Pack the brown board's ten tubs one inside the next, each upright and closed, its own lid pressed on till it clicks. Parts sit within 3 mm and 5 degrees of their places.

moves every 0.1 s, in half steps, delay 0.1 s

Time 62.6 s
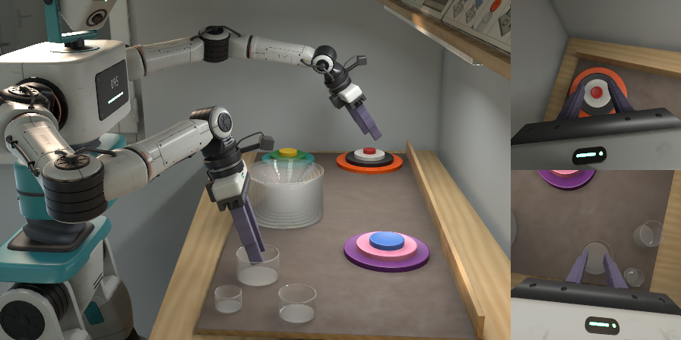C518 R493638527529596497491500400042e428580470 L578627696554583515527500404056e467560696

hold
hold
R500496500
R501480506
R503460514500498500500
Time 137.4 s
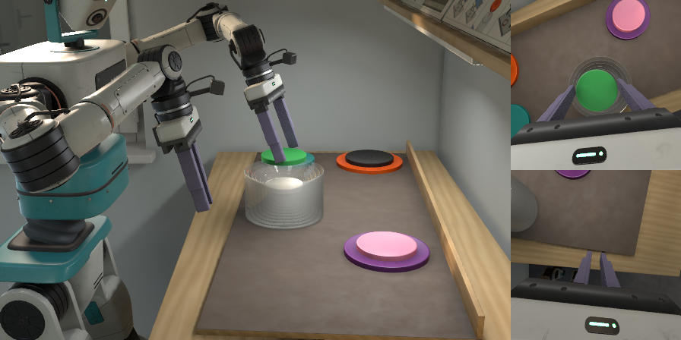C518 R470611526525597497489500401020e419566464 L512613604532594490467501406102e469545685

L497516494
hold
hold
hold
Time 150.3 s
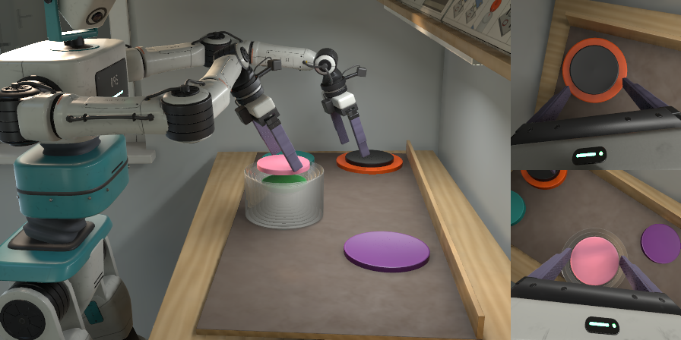C518 R511615605544588515532500405119e464567522 L565636693533594509527500404128e468565696

R504530498
R500520500500500498510
R498510500
R500504500500500500500
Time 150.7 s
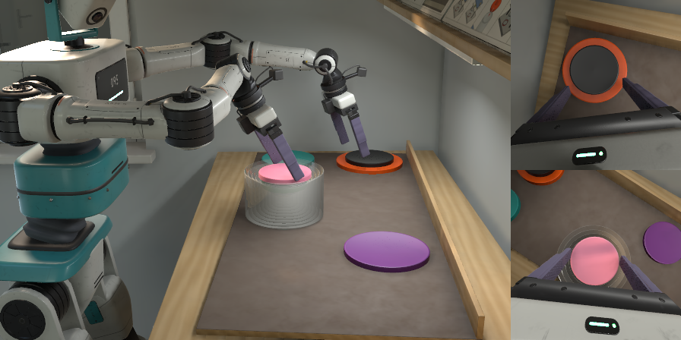C518 R512621605545588515532500405119e464570522 L565636693533594509527500404128e468565696

hold
R500500500
hold
R498498500500500502460
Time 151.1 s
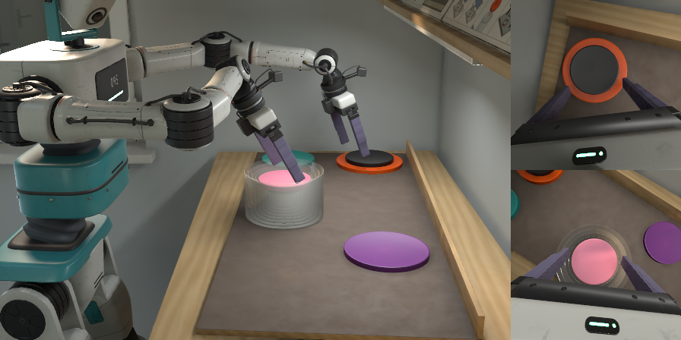C518 R512622604545588515532500405128e464570522 L565636693533594509527500404128e468565696

R500496500497500508460
R498494500493500515460
R498496500494500519500
R498498498494500519500
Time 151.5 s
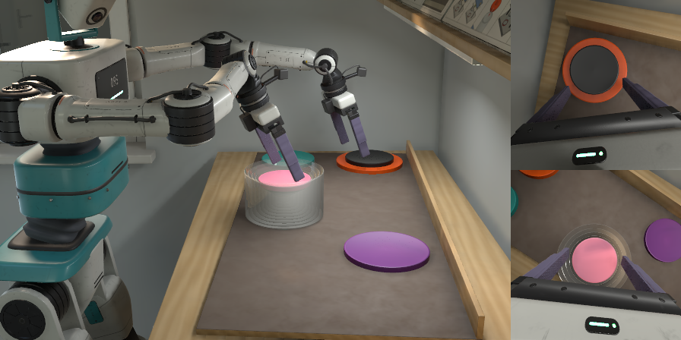C518 R512621604537592512532500405123e465569524 L565636693533594509527500404128e468565696

R498500498494500519460
R498502500494500519460
R498504500494500519460
R498502500494500519460
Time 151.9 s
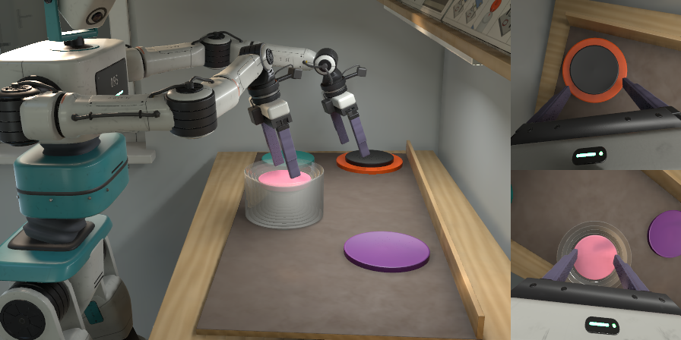C518 R511621604523597508532500405088e465567530 L565636693533594509527500404128e468565696

R498502498494500519463
R498504498494500517500
R500512500497500510500
R502520500
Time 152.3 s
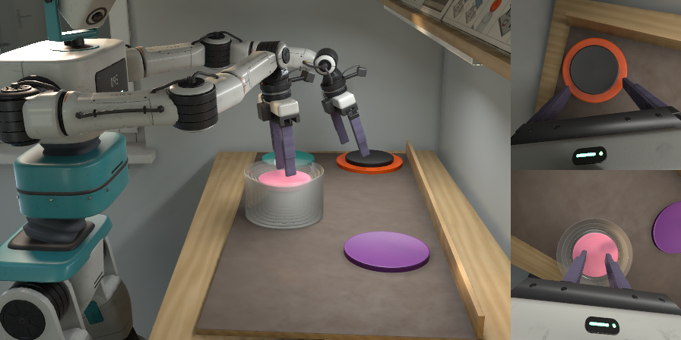C518 R511622604510599504532500405046e466566538 L565636693533594509527500404128e468565696

R500520500
R500516500
hold
hold
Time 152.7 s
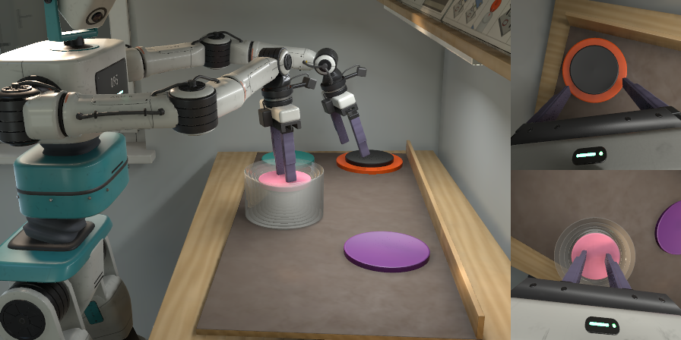C518 R511625604510599504532500405046e466568538 L564636693533594509527500404128e468565696

hold
R500512498
R500518498
R500524496
R498532496
R498538496
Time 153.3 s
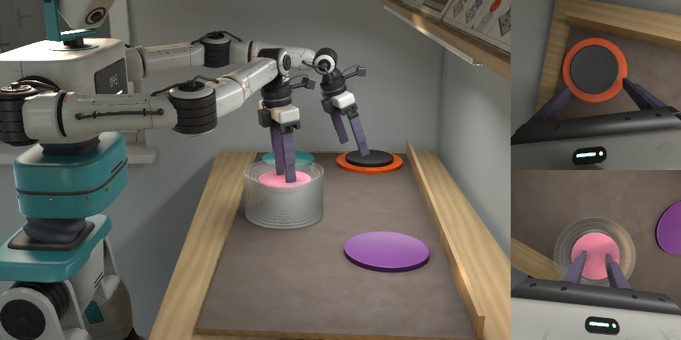C518 R511626604510599504532501405046e466568538 L564636693533594509527500404128e468565696

R498542496
hold
hold
R500530496
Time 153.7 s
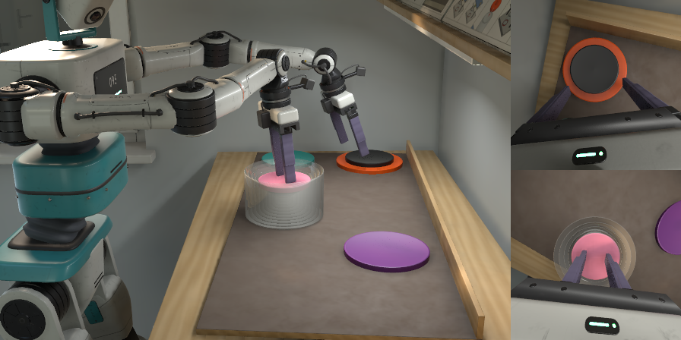C518 R511626604511599504532500405046e466568538 L564635693533594509527500404128e468565696

R500520498
R502510500
R502502500
R502502500
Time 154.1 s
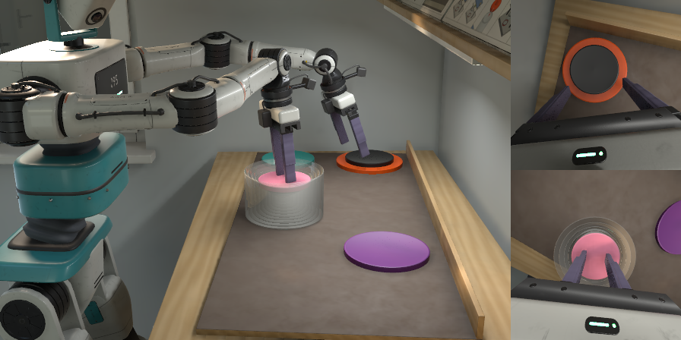C518 R511626604509599503532500405046e466568538 L564636693533594509527500404128e468565696

hold
hold
R500502502
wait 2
R500502504500500500500
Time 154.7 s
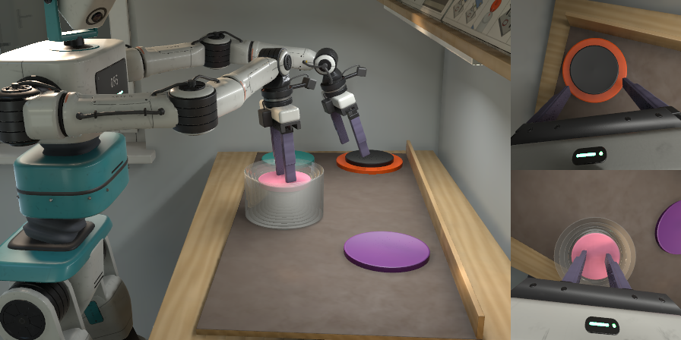C518 R511625604509599503532500405046e466568539 L565636693533594509527500404128e468565696

hold
hold
hold
R500488502 L502526500
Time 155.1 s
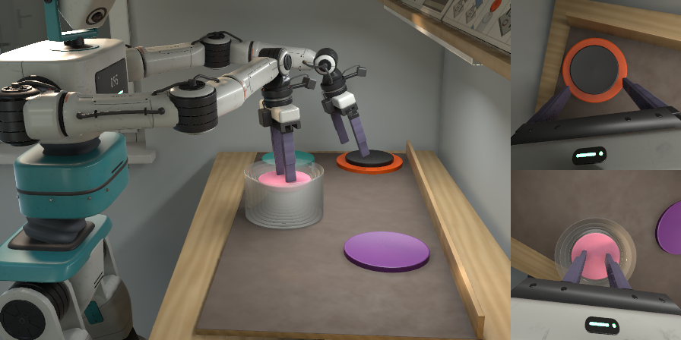C518 R511625605509600503532500405046e465568539 L565636693533594509527500404128e468565696

R500472500 L502548500
R498462496 L500548500
R495458488500502500500 L500532500
R483460466500506498500 L497516494
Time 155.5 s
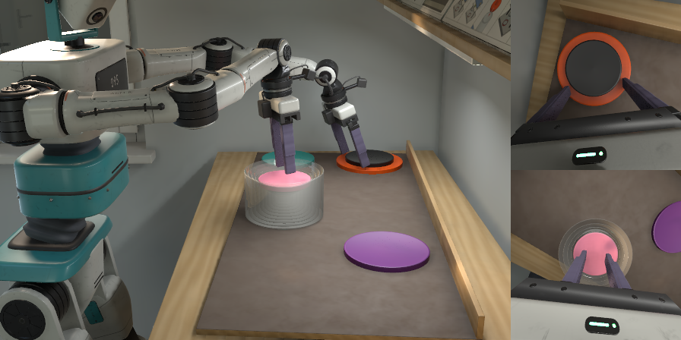C518 R511619604509599503532500405046e465565539 L565644693533594509527500404128e469568695

R470464443500510496500 L499508486
R463474425500512496500 L497508472
R458482416500514498500e487508409 L494508458
R457486414502514498500e481504409 L493508448
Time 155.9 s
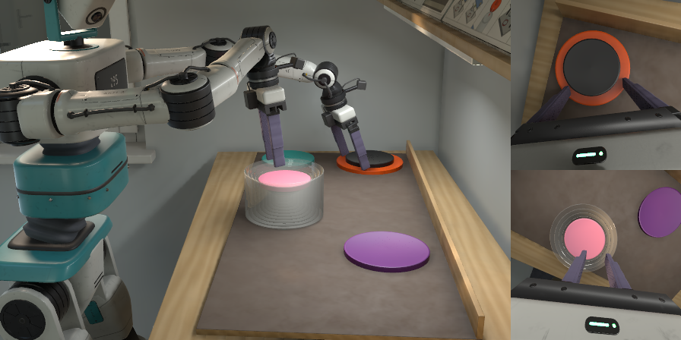C518 R503612591513599503525499403046e465562525 L564644689533594510527500404128e469569694

R457490414500514496500e470486404 L492508440
R455490414500514496500e465478411 L491508429
R453492412500514498500 L488508421
R455496412500514498500 L488508415
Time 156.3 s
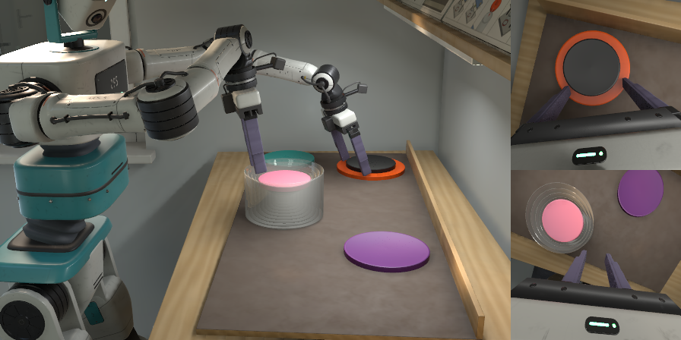C518 R494609572517598502514499401046e459560504 L563644677533594510528500404128e470568693

R455498412500514498500 L489508411
R455500414500514498500 L489508407
R455504414500514498500 L486508403e518492458
R455506412500514498500 L486508401
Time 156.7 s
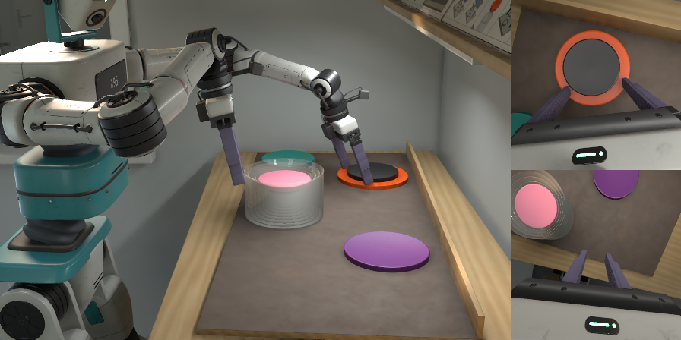C518 R484609553521598500504500400046e447561486 L561644658533594510528500404128e473567687

R455506414500514498500 L486508399
R458508418500514498500 L486508401
R462510423500512496500 L486508403
R470510439500510498500 L487508405
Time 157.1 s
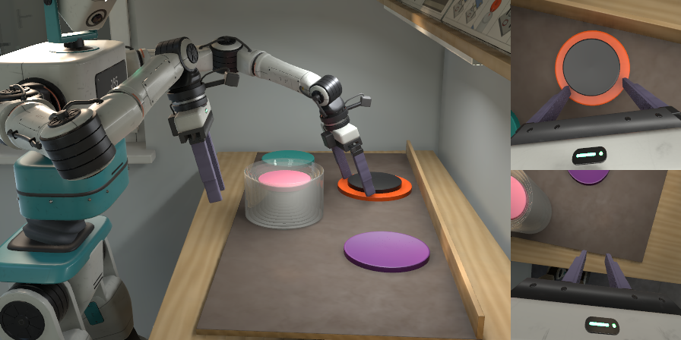C518 R474610534524597499493500400046e431564471 L559644638533594510528500404128e477565676

R478508456498508500500 L485508409
R488504477498504500500 L488508415
L488508421
L489508427
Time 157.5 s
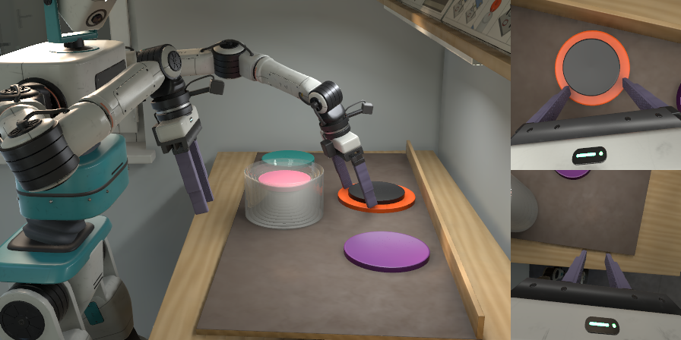C518 R469611526525597497489500401046e419566464 L556644620533594510528500404128e479566664

L492508435
L492508442
L491508453
L493508467
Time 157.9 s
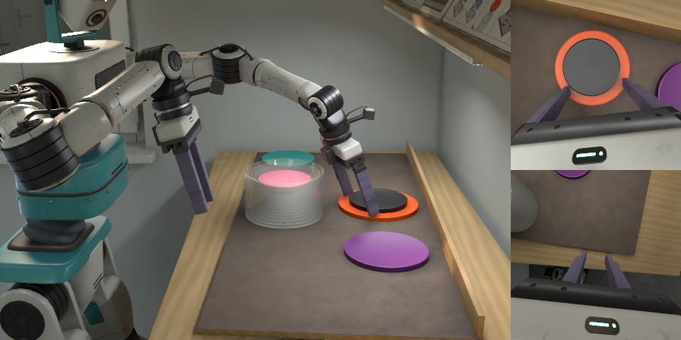C518 R469611526524597497489500401046e419566464 L555644607533594510528500404128e479567653

L496508478
L497508486
hold
hold
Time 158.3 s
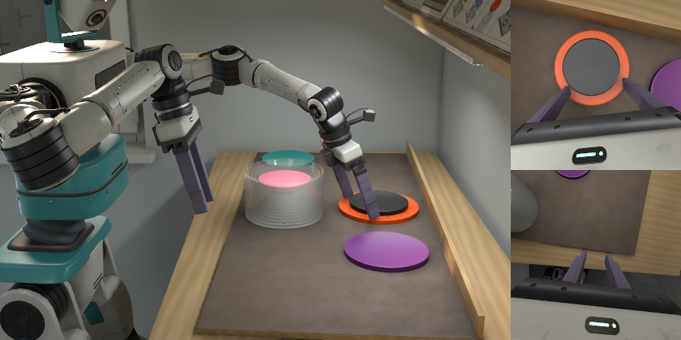C518 R469611526524597497489500401046e419566464 L555644604533594510528500404128e479567649

hold
R513484505 L497494494
R527468513500500498500e527480513 L498478496500500500460
R553476529499500494500 L505460508500502498460
R575494545499500490500 L510452521500508496460
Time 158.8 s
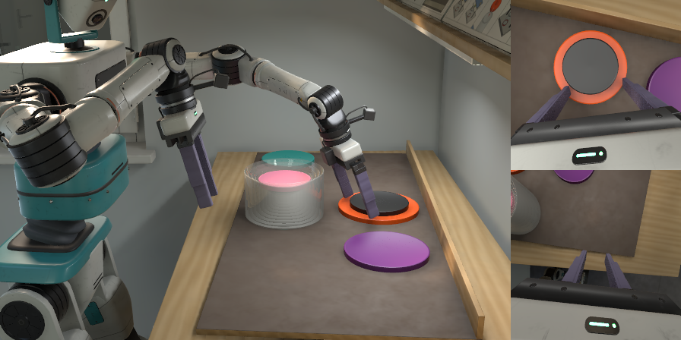C518 R472608528525597497489500401046e422564466 L554642603533594510527500404128e479566649

R589506551499502490500 L525456548501516492500
R594508553499502490500 L539462571501524486460
R594510555499500490500 L544468582500530482460
R594512555499500488500 L544474584500532482466
